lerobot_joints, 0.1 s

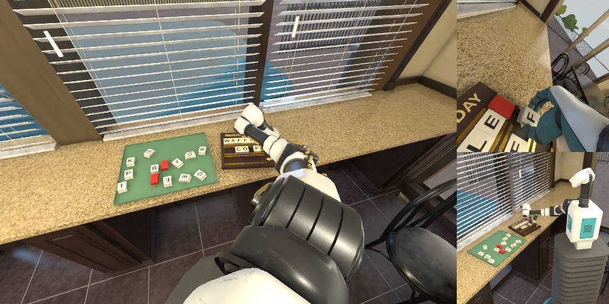R joints 6 56 62 25 -100 120, 232 -727 55, 0 0 -100, -80 -59 0, 29, tips 15 25 124, 24 68 125, 6 69 125, -10 43 56, -22 42 51. Torso joints 442. Base. Head -56 46. Camera 36 -74 676, 39 -57 -72, -83 -56 0
{"j1.pos": 6.2, "j2.pos": 56.4, "j3.pos": 62.2, "j4.pos": 25.0, "j5.pos": -99.6, "j6.pos": 120.4, "grip.pos": 30, "thumb_x.pos": 14.6, "thumb_y.pos": 24.9, "thumb_z.pos": 123.9, "index_x.pos": 24.3, "index_y.pos": 68.4, "index_z.pos": 125.3, "middle_x.pos": 6.2, "middle_y.pos": 69.2, "middle_z.pos": 125.4, "ring_x.pos": -10.4, "ring_y.pos": 43.0, "ring_z.pos": 56.1, "little_x.pos": -22.1, "little_y.pos": 42.1, "little_z.pos": 50.6, "t1.pos": 442.4, "forward.pos": 0.0, "left.pos": 0.0, "turn_left.pos": 0.0, "pan.pos": -56.0, "tilt.pos": 45.9}

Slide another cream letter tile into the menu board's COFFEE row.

{"j1.pos": 8.1, "j2.pos": 55.0, "j3.pos": 59.5, "j4.pos": 23.1, "j5.pos": -98.8, "j6.pos": 119.7, "grip.pos": 14, "thumb_x.pos": 16.4, "thumb_y.pos": 41.1, "thumb_z.pos": 119.8, "index_x.pos": 22.5, "index_y.pos": 59.7, "index_z.pos": 123.4, "middle_x.pos": 6.1, "middle_y.pos": 61.1, "middle_z.pos": 122.5, "ring_x.pos": -10.7, "ring_y.pos": 42.4, "ring_z.pos": 56.0, "little_x.pos": -21.4, "little_y.pos": 41.3, "little_z.pos": 51.1, "t1.pos": 442.4, "forward.pos": 0.0, "left.pos": 0.1, "turn_left.pos": 0.0, "pan.pos": -55.9, "tilt.pos": 45.8}
